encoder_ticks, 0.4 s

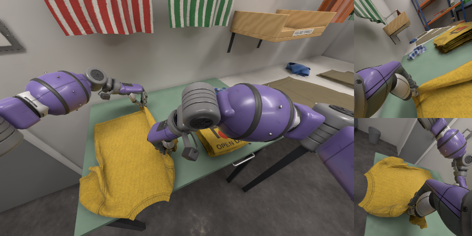R joints 104 31 -77 127 65 -74 19, 391 36 882, 6 -13 -99, 29 95 -11, 0, tips 16 38 126, 22 52 126, 4 51 125, -13 47 121. L joints 107 43 -80 64 119 -48 -51, 662 169 859, 9 -22 -97, -54 81 -24, 0, tips 16 -38 125, 22 -52 126, 6 -50 126, -13 -47 122. Torso joints 349. Base. Head 0 45. Camera 190 0 1231, 71 0 -71, 0 -100 0
3236,2396,1173,3490,2790,1201,2261,0,16,38,126,22,52,126,4,51,125,-13,47,121,3265,2532,1140,2780,3407,1497,1465,0,16,-38,125,22,-52,126,6,-50,126,-13,-47,122,349,0,0,2048,2047,2559

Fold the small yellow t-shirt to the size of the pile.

3238,2383,1173,3488,2788,1190,2269,0,20,78,105,19,29,114,4,40,120,-13,46,121,3254,2540,1152,2783,3418,1499,1450,0,20,-75,105,18,-28,115,5,-37,119,-13,-46,122,349,0,0,2048,2047,2559
